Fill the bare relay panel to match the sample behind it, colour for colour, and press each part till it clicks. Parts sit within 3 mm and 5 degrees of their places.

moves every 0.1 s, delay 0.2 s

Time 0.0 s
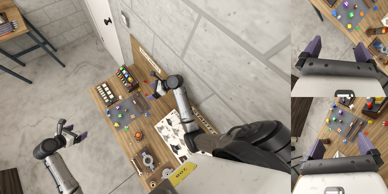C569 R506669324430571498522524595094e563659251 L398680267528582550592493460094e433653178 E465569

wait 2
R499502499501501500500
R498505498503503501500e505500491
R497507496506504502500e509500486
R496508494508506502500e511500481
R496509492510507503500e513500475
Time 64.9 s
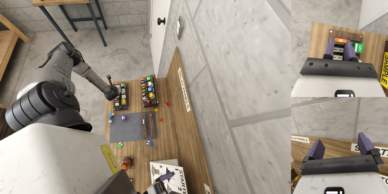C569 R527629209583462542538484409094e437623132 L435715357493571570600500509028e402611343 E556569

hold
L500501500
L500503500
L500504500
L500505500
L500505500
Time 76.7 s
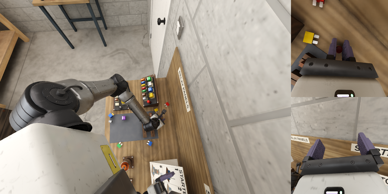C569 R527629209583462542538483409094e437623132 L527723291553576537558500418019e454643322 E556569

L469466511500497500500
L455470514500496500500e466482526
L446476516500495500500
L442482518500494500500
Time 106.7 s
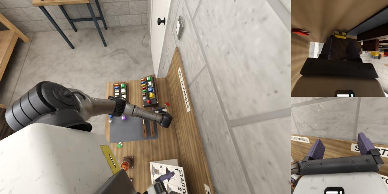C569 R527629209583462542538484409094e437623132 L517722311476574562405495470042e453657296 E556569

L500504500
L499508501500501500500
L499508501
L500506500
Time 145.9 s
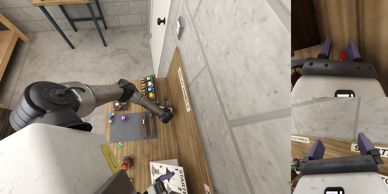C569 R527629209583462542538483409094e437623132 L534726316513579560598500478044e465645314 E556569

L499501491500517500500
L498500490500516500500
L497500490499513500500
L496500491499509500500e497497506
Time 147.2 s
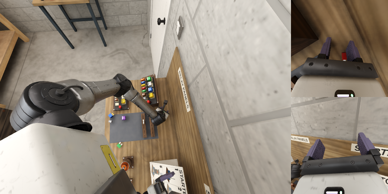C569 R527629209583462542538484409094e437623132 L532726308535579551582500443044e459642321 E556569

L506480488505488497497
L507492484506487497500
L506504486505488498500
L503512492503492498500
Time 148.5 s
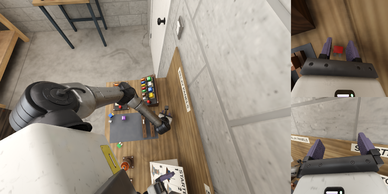C569 R527629209583462542538484409094e437623132 L535722301526572565593500463041e465647311 E556569

L500508499
L500509499
L500506500
L500503500
hold
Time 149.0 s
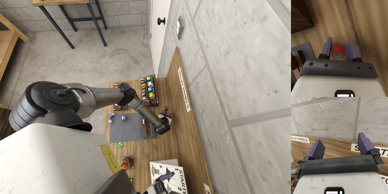C569 R527629209583462542538483409094e437623132 L535725301526572565593500463041e466648309 E556569

hold
L500500500500500500480
hold
hold
hold
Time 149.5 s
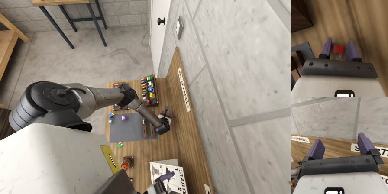C569 R527629209583462542538484409094e437623132 L535726301526572565593500463041e466648309 E556569

hold
hold
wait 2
L498489499
L494477498500502500500
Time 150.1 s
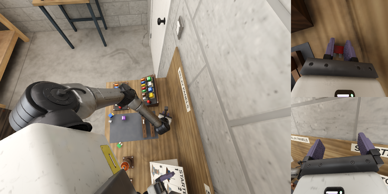C569 R527629209583462542538484409094e437623132 L535726301526572565593500463028e466648309 E556569

L483471496500507501500
L471472493500512501500
L459476488500516501500
L451481485500520501500e464486530
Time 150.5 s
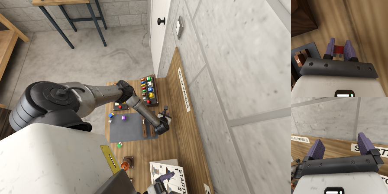C569 R527629209583462542538483409094e437623132 L530716299530572563590501456028e458645318 E556569

L448487484500521501500e464484527
L448491484499522500500e463485523
L448496483499523500500e463485519
L447499483499522499500e465485516
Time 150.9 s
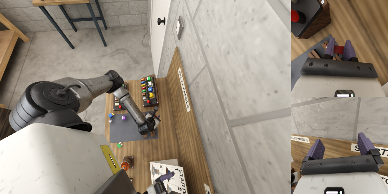C569 R527629209583462542538483409094e437623132 L513709294544572553577501436028e446641327 E556569

L447501482499522499500
L448504482499522499500
L448508482499522500500
L449511483500521500500
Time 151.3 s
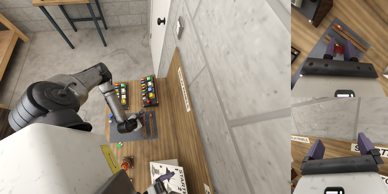C569 R527629209583462542538483409094e437623132 L487708285561572533548499412028e428633335 E556569

L453515485501519499500e483495501
L459519487501517499500
L470523490501513500500
L479525493501508500500
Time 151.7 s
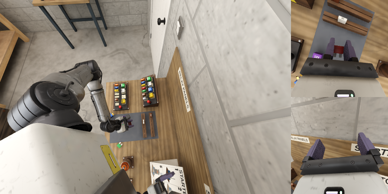C569 R527629209583462542538484409094e437623132 L466713278568572513520500402028e420631335 E556569

L489523496500504500500
L496519498
L500511500
L501505500
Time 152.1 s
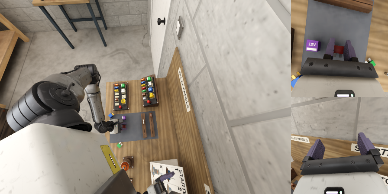C569 R527629209583462542538483409094e437623132 L458723276570571506509500400028e419635331 E556569

hold
hold
L500500500
hold
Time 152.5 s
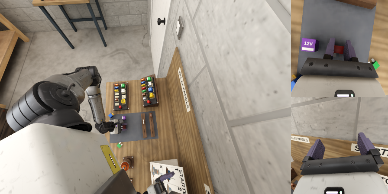C568 R533627210582462542539484409094e443621132 L463723276569572507510500401028e424633331 E556569

hold
hold
L500500500500500500513
hold
L500501501
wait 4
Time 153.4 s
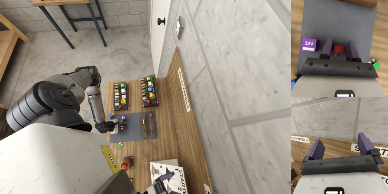C568 R533627210582462542539484409094e443621132 L463723276569572507510500400041e424633331 E556569

hold
L500491500497496502500
L500483500492491505500
L499482500486484510500
L499486500481477513500
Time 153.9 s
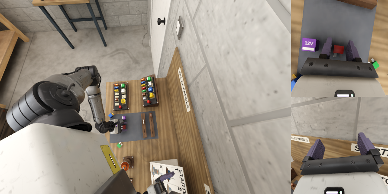C569 R527629209583462542538483409094e437623132 L458723276568573507513497401041e418633333 E556569

L499490500479471516500
L498493500479467517500e501492508
L498494500481465518500
L498496499483464519500
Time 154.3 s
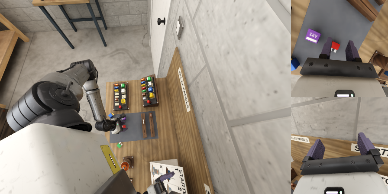C569 R527629209583462542538483409094e437623132 L458717276548587505550478416041e416628337 E556569

L498497499486463519500
L498497499489462519500
L497498499492461519500
L497499499495461520500
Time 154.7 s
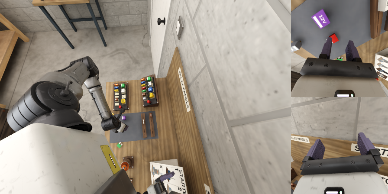C569 R527629209583462542538484409094e437623132 L457715276521598503590482461041e417628337 E556569

L497499499498461521500e510508495
L498499499501461521500
L498499500504462520500
L496500500507462521500
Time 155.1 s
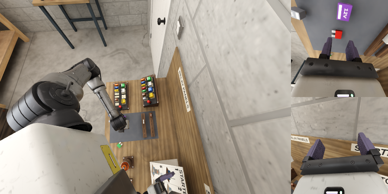C569 R527629209583462542538484409094e437623132 L456715275490599500598510519041e420631335 E556569

L497500499510463522500
L498501499512464522500
L498501499515465521500
L498502500518467521500
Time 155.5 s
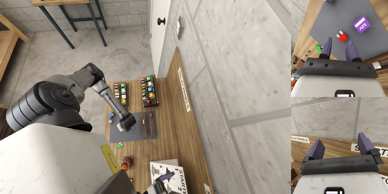C569 R527629209583462542538484409094e437623132 L455715275460592497565531570041e423637330 E556569

L499503500519470521500e513515485
L499504499519474519500
L499505500518479516500
L498508500516483514500
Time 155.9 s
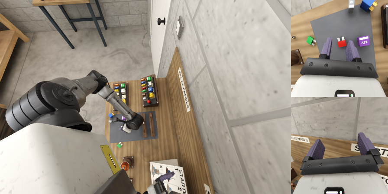C569 R527629209583462542538484409094e437623132 L454716275438578494521524595041e427642325 E556569

L499511500511489510500
L500513500506494505500
L500510500503497502500
L500505500
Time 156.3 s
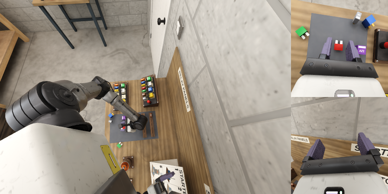C569 R527629209583462542538484409094e437623132 L454719275424565493492502600041e431648318 E556569

hold
hold
hold
L500505500500501500500
L500509501
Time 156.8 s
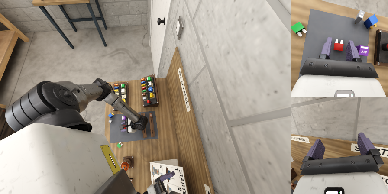C569 R527629209583462542538484409094e437623132 L454721275424564493490500600041e431648317 E556569

L500509500
L500506500
L500503500
hold
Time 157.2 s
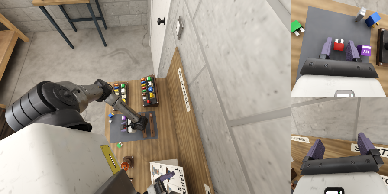C569 R527629209583462542538483409094e437623132 L454724275424564493491500600041e432649316 E556569

hold
L500500500500500500481
hold
hold
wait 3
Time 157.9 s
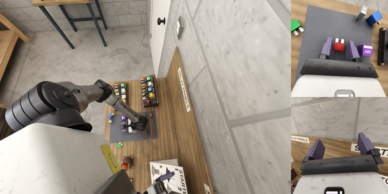C569 R527629209583462542538484409094e437623132 L454725275424564493491500600041e433649315 E556569

hold
hold
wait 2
L500489502501500498500
L499476505504499495500
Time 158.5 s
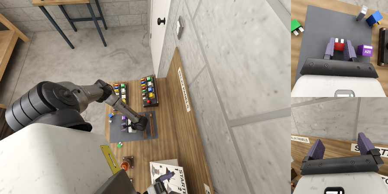C569 R527629209583462542538484409094e437623132 L454725275424564493491500600028e433649315 E556569

L496468515511495492500
L493467524519490490500
L490471534527486488500
L488476541532483488500
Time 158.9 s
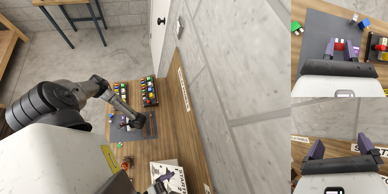C569 R527629209583462542538483409094e437623132 L452713281432573499483486597028e424643323 E556569

L487482544533481487500
L488487544533481484500
L489491543532482481500e475475513
L489494543531482479500
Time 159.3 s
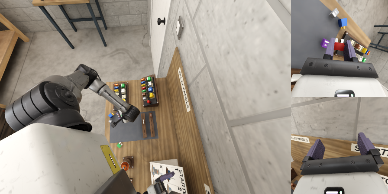C569 R527629209583462542538483409094e437623132 L448705296443581517457454577028e414635330 E556569

L490497542528481476500
L490498541525481474500
L490500541522482471500
L490502541520482469500
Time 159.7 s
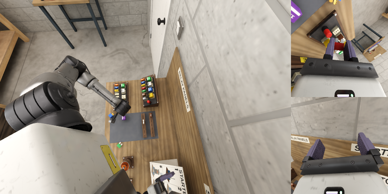C569 R527629209583462542538483409094e437623132 L443703317465584542419450533028e400622335 E556569

L490505539516482469500
L491509536513483472500e487483503
L493515527511488479500
L496519518509492486500
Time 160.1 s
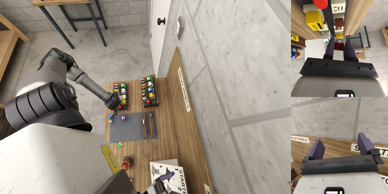C569 R527629209583462542538484409094e437623132 L439705334489581557401487500028e392612337 E556569

L498522507505496493500
L499520502
L500513500
L500505500500500500500
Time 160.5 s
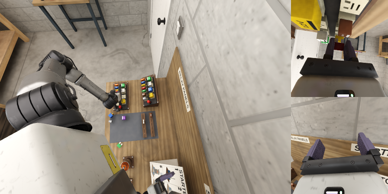C569 R527629209583462542538483409094e437623132 L438713339495577564400500492028e391615334 E556569

hold
hold
L500501499
L500502499500499500500
L500503500
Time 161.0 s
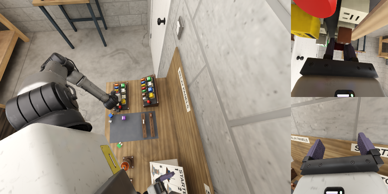C569 R527629209583462542538484409094e437623132 L438715339495577564400500492028e392618333 E556569

L500504500
L500504500
L501505500
L501504500
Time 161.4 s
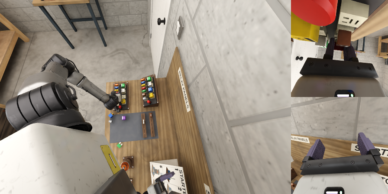C569 R527629209583462542538484409094e437623132 L437717338494577564400500491028e392619332 E556569

hold
hold
L500500500500500500500
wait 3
L501500500500500500510
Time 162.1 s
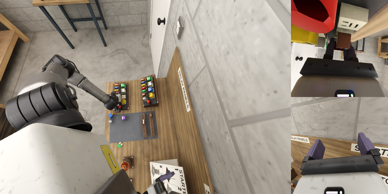C569 R527629209583462542538484409094e437623132 L437717338494577564400500491028e392620332 E556569

L501500500500500500507
hold
hold
hold
hold
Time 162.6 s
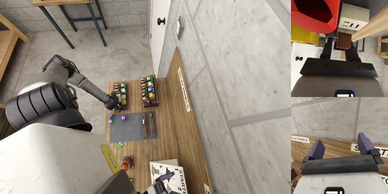C569 R527629209583462542538484409094e437623132 L438717339494577564400500491038e392620332 E556569

L500499501
L500497505
L499494509
L498492511
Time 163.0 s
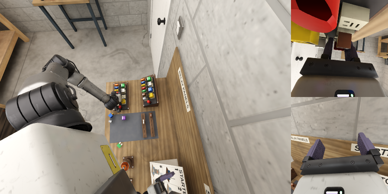C569 R527629209583462542538483409094e437623132 L438717339494577564400500491035e392619332 E556569

L498492511
L499495508
L500497504
hold
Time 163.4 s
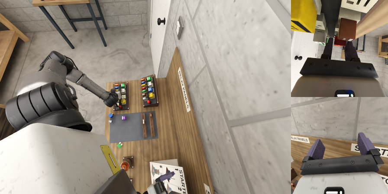C569 R527629209583462542538484409094e437623132 L437714343494577564400500491035e392616334 E556569

hold
L500500501500500500487
hold
hold
hold
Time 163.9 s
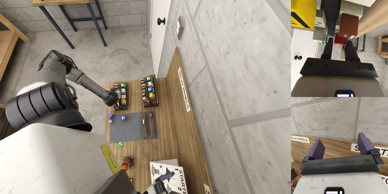C569 R527629209583462542538483409094e437623132 L437714344494577564400500491035e391615334 E556569

hold
L500502499
L500504499
L500506500
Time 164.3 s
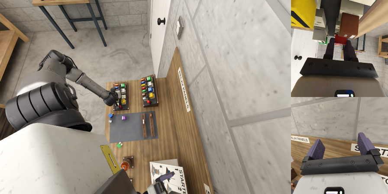C569 R527629209583462542538484409094e437623132 L437714344494577564400500491028e391615334 E556569

L500507500
L500507500
L500508500
L500508500
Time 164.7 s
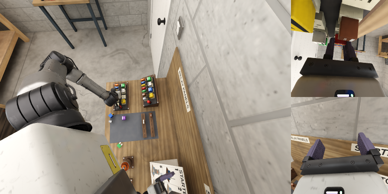C568 R533627210582462542539484409094e443621132 L441713344494577564401500490028e396614334 E556569

L500509499
L500510499
hold
hold
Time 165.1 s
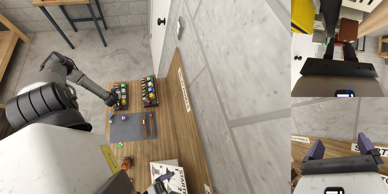C568 R532627211582462542539484409094e443621132 L441713344494577564401501490028e396615333 E556569

L500507500
L500504500
L501502500
L501500500
hold
L501499500
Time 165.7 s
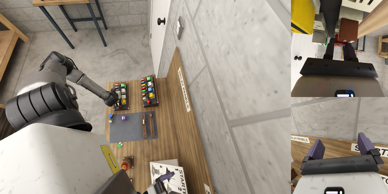C568 R533627210582462542539484409094e443621132 L441713344494577564401500490028e396614334 E556569

hold
hold
L500500500500500500510
L500501499500500500507
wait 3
L500500500
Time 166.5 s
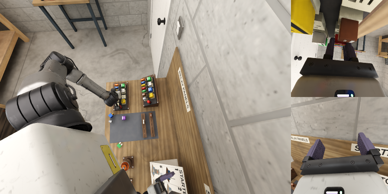C568 R533627210582462542539484409094e443621132 L441713344493577564401500490033e396614333 E556569

hold
hold
L500488499499500500500
L499477495497501501500
L497477485490501501500
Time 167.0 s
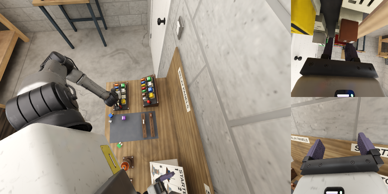C569 R527629209583462542538484409094e437623132 L437715344494577564400500491035e392617334 E556569

L496485473482501502500
L496491466477502502500
L496494463475503502500
L495497462475503501500
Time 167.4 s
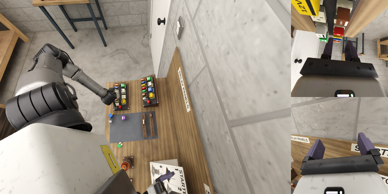C568 R533627210582462542539483409094e443621132 L440704336493587548400496492035e393603338 E556569

L495499461475503501500
L495500461475503501500
L495500461474503501500
L495501461474503501500
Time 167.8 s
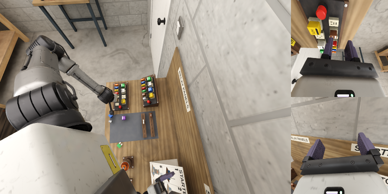C569 R527629209583462542538483409094e437623132 L434705319493599514400493499035e388600341 E556569

L495503461474503500500
L495504461475503500500e505504502
L495505462475502499500
L496506464476502499500
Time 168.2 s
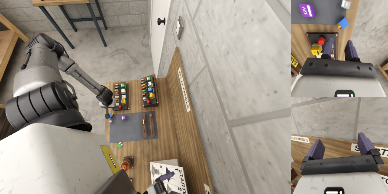C568 R533627210582462542539484409094e443621132 L436704303492597477400493506035e394598341 E556569

L496508466478502499500
L496510471481502499500
L497513477484501499500
L498515486490501499500
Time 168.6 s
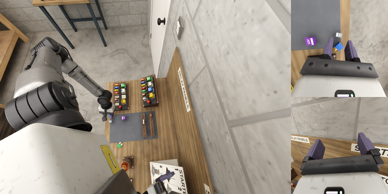C568 R533627210582462542539484409094e443621132 L434706287492584447401498510035e396604340 E556569

L499516492495501500500
L500512497
L500506500
L500501501500500500500
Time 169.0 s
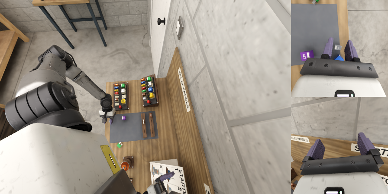C569 R527629209583462542538484409094e437623132 L429715282492577436401500513035e393613337 E556569

hold
hold
L500505500
L499509500
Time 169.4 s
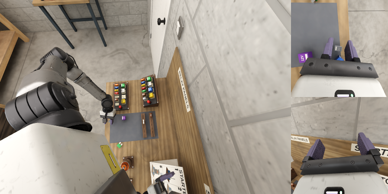C569 R527629209583462542538484409094e437623132 L429716282492576436401500513035e393613337 E556569

L499510500
L500508500
L500506500
L500504500
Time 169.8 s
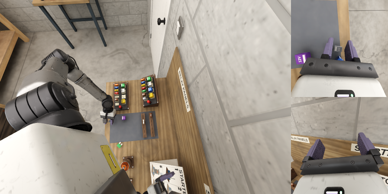C569 R527629209583462542538483409094e437623132 L429719282492576436401500513035e394616335 E556569

L500503500
L500501500
hold
L500500500500500500480
